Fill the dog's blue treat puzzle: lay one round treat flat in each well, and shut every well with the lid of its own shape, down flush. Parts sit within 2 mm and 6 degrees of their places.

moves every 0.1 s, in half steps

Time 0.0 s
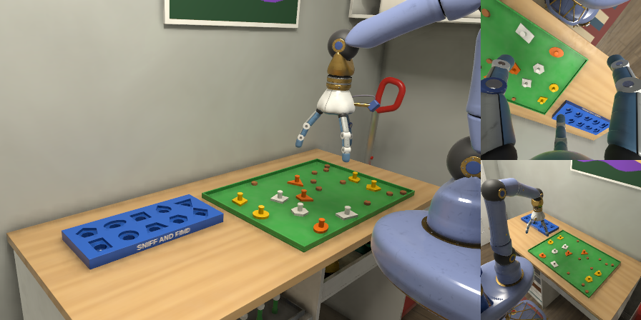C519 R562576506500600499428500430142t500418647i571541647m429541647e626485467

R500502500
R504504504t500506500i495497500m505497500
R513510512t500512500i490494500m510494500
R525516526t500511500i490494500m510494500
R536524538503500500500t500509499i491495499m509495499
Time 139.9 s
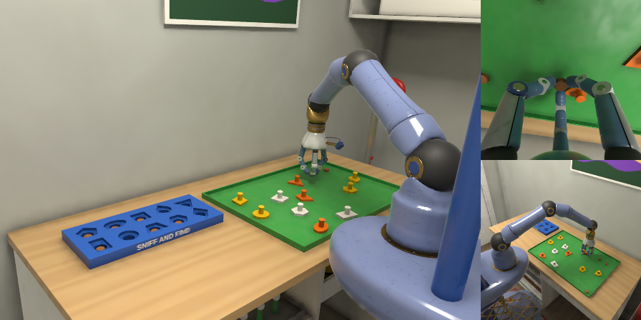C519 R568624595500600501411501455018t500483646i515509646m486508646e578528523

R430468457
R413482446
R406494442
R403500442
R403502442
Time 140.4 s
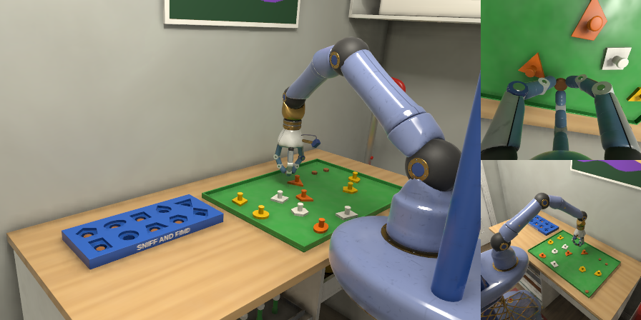C519 R544620581501600501411501455018t500483646i515509646m486508646e567521513

R404504441e451494464
R401502441e451498464
R401502441499500501500e456500465
R403502442
R404502441
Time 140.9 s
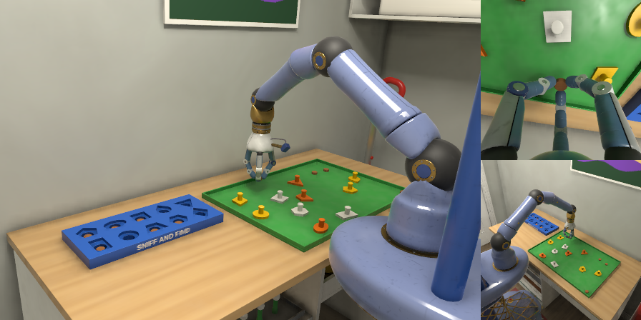C519 R521620567500600500411500455018t500483646i515509646m486508646e555521504

R403504440
R403504440
R403502442
R403502442
R403502442
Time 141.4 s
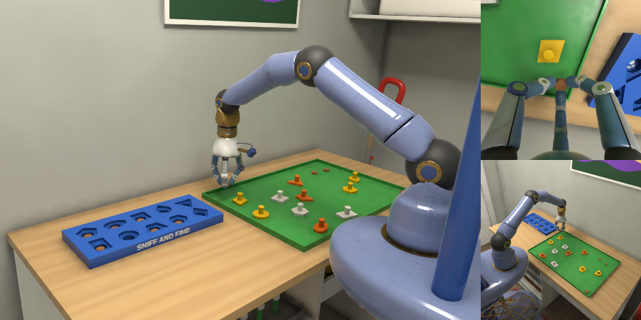C519 R494620551501600500411501455018t500483646i515509646m486508646e544526496

R404504441
R404504441
R411508445
R424512455
R443518467
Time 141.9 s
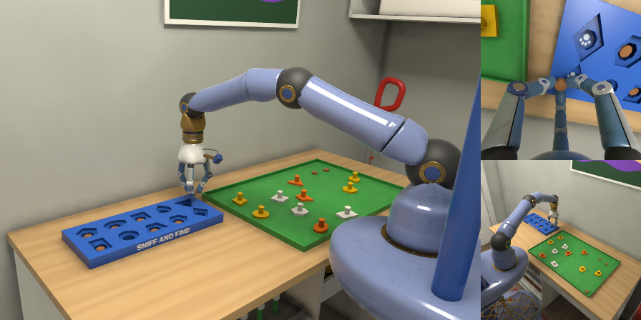C519 R471622536501600500411501455018t500483646i515509646m486508646e533538490

R460524475
R479524488
R493520496
R499512499
R500506500
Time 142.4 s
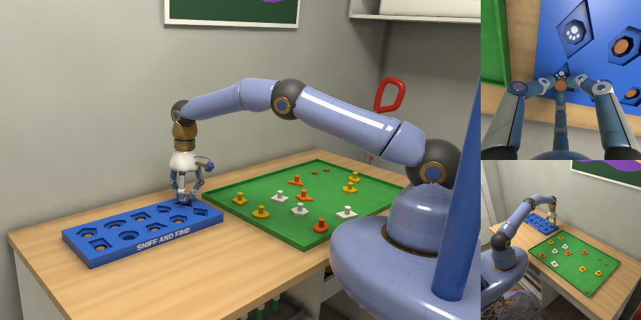C519 R465626533501600500411501455018t500483646i515509646m486508646e530545490

hold
hold
R501504499501500501500
R503506497t500504498i496498499m504497498
hold
R500504500
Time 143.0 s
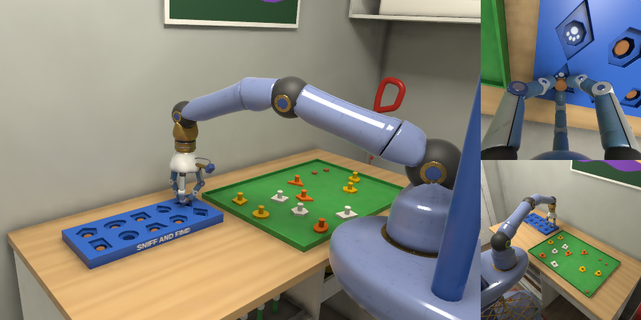C519 R465627533500600501411500455018t500483646i515509646m486508646e530543489

hold
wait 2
Rt500502499i498498499m502498499
Rt500500501i499500500m501500500
Rt500499500i501501500m499501500
Rt500498500i502501500m498501500
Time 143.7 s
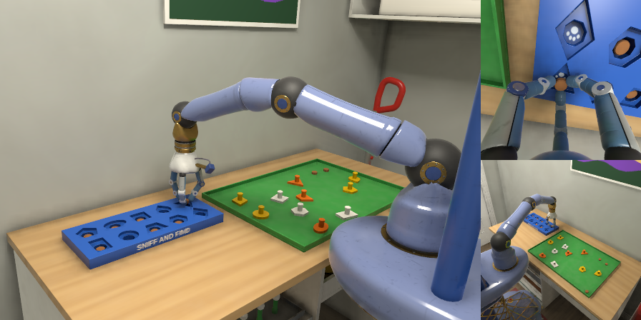C519 R465627533500600501411500455020t500482647i516509647m485508646e530544489

Ri502501500m498501500
Rt500497500i503501500m497501500
Ri503502500m497502500
Rt500498500m497502500
Rt500498500
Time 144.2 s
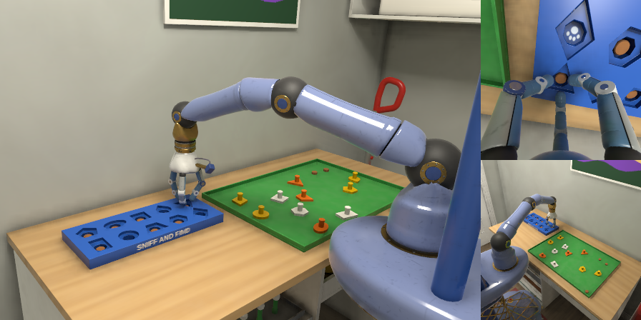C519 R465627533500600501411500455027t500479646i519511647m482510646e530544489

hold
hold
hold
R500494500499500501500t500497500i503501500m497502500
R501486501
R501478501
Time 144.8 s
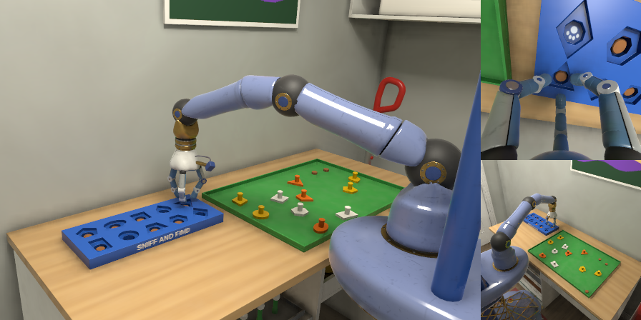C519 R465625533499600500411499455035t500475646i522513647m478512646e531543489

R500474500
R500476500
R500484500
R500494500
hold
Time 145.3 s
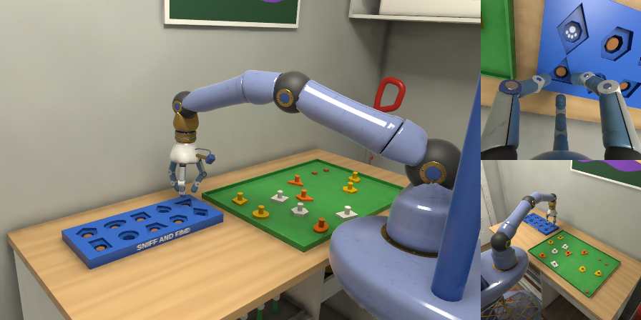C519 R465620533499600500411499455036t500474646i523513647m478513646e531540489

hold
B500499500
B500492500
B500478500
B500464500
B500453500
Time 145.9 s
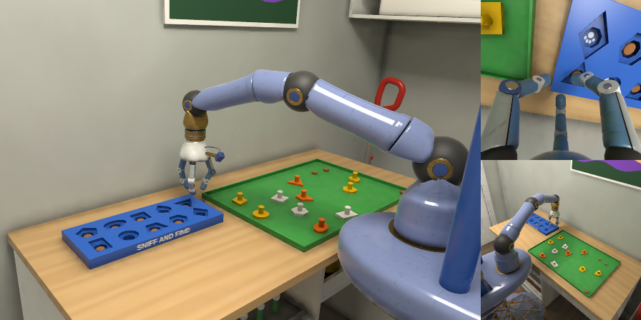C519 R473620541500600500411500455036t500474646i523513647m478513646e538541495

B500448500
B500448500
B500453500
B500461500
B500475500
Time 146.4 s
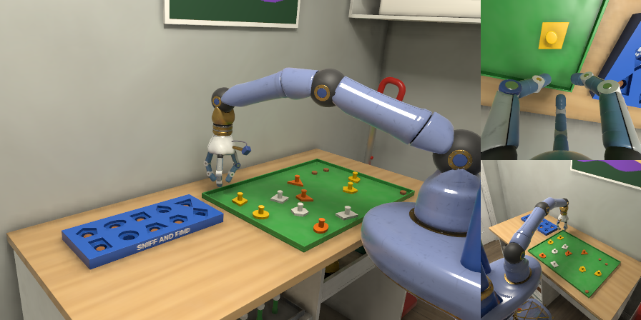C519 R490620556499600500411499455036t500474646i523513647m478513646e556540512

hold
hold
hold
hold
hold
